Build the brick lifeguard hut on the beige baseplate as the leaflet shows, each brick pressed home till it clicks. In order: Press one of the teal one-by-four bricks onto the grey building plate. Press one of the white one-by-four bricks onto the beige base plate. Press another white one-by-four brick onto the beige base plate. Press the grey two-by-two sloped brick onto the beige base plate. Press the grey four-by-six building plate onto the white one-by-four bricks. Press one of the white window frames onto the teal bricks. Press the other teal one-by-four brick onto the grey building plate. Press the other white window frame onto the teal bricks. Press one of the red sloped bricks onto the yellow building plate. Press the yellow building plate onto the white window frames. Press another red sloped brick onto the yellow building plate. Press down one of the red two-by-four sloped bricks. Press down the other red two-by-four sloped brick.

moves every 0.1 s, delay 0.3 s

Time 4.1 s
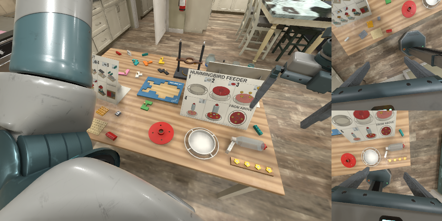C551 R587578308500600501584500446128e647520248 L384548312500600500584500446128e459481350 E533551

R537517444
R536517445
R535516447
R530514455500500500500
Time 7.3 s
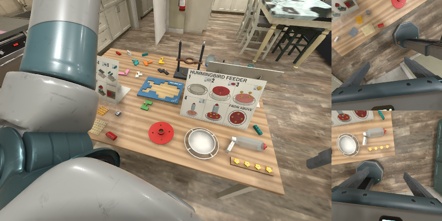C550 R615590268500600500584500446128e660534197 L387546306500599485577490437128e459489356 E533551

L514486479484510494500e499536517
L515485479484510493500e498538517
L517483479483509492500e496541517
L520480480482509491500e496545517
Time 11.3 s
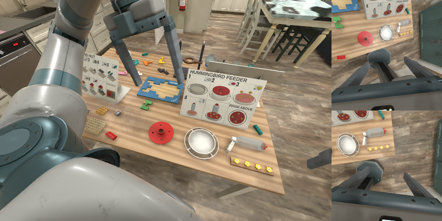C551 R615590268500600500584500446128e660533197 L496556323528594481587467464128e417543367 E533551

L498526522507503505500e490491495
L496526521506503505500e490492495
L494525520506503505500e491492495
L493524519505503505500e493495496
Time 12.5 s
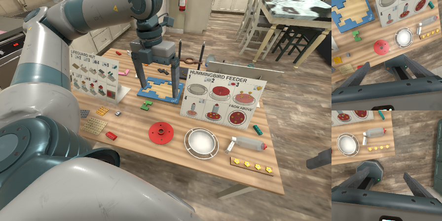C551 R615590268500600500584500446128e660534197 L494582343508600496586491451128e408536363 E533551

L491511508502502503500e497498498
L492510507502502503500e498499499
L493508505e498498498
L495506504
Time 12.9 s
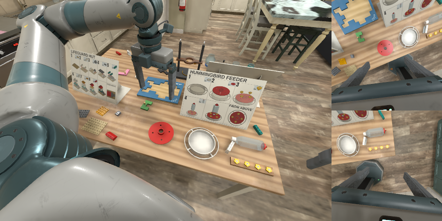C551 R615590268500600500584500446128e660533197 L491587347503600498585496448128e406534362 E533551

L496504502501501501500
hold
hold
hold
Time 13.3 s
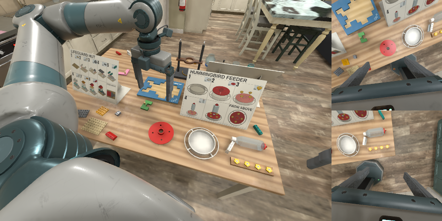C551 R615590268500600500584500446128e660533197 L489590349501600499585499447128e405534361 E533551

hold
hold
hold
L499499499
L499499498
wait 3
E498500
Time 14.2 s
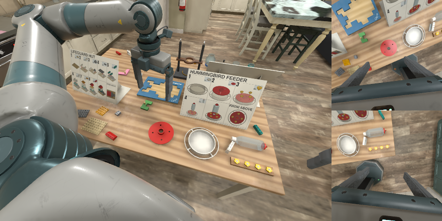C551 R615590268500600500584500446128e660533197 L488590349500600500584500446128e405534361 E533551

E481497
E452491
E420485
E399481
E397481
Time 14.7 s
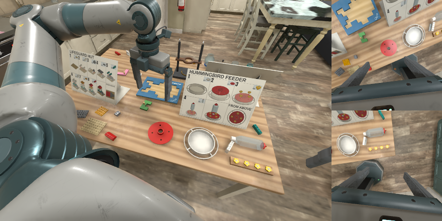C550 R614590270500600500585500448128e661533200 L486590349500600500585500448128e403534359 E532551

E417485
E450491
hold
hold
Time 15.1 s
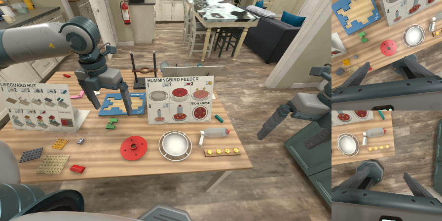C547 R596591303500600500597500477128e662535251 L450591337500600500597500477128e367535320 E513547

hold
L500499499
hold
hold
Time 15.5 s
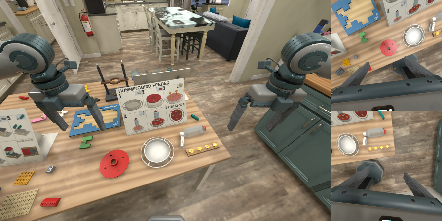C545 R577592321500600500600500500128e653535286 L427592322500600500600500500128e350536287 E500545

hold
B499502499
B496504498
B493507496
B491510495
B490513493
B487515492
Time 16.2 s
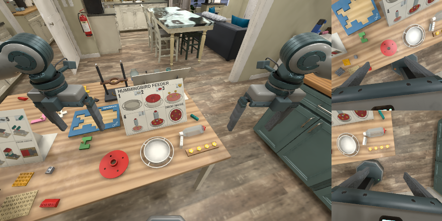C545 R576592322499600500600501500128e652535285 L426592322500600500600500500128e349536286 E500545

B485518490
B483521489
B481523488
B478526487
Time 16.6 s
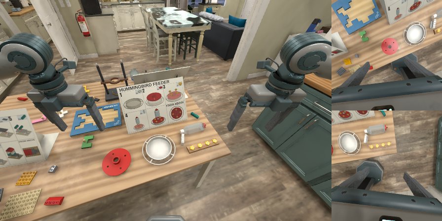C545 R576592322499600500600501500128e652535285 L426592321500600500600500500128e349536286 E500545

B476528485
B474531484
B472533483
B471535481
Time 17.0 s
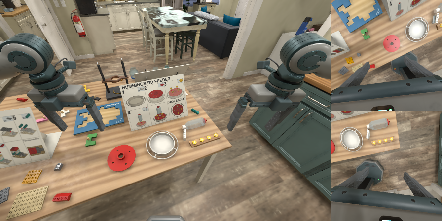C545 R576592322499600500600501500128e652535284 L426592321500600500600500500128e348536286 E500545

B469537480
B467540479
B465542478
B464544477
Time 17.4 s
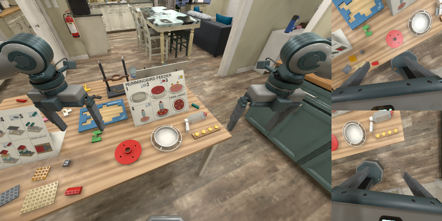C545 R576592322499600500600501500128e653535286 L426592322500600500600500500128e349536286 E500545

B463545476
B461547475
B460549475
B459550474
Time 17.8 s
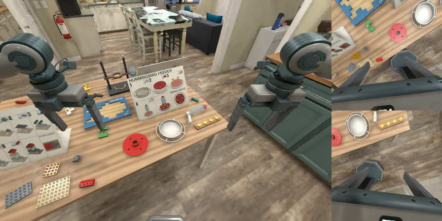C545 R576592322499600500600501500128e653535286 L426592322500600500600500500128e349536286 E500545

B458552473
B456553472
B455554472
B455555471
